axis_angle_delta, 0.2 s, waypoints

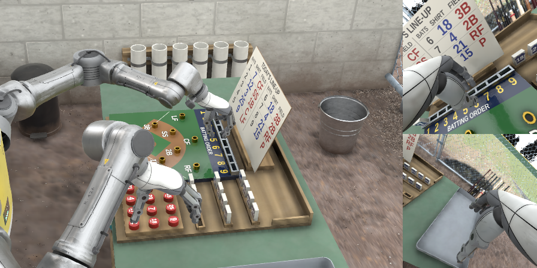R 494 -301 1190, 0 0 -100, 100 0 0, 104, tips 9 -10 133, 25 112 135, 7 113 135, -11 113 131. L 751 298 957, 2 0 -100, -100 1 -2, 22, tips 15 -32 134, 26 -70 136, 7 -70 135, -11 -43 71. Base. Camera 363 -1216 2039, 18 80 -57, 98 -18 5

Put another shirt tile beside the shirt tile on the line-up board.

right position: 0.0 0.0 0.0; rotation: 0.37 -0.93 0.02 0.1
left position: -0.9 -4.9 0.0; rotation: -0.14 -0.97 -0.21 1.8; gripper: 2.3; thumb: 0.0 0.0 0.0; index: 0.0 0.0 0.0; middle: 0.0 0.0 0.0; ring: 0.0 0.0 0.0
base: 0.0 0.0 0.0
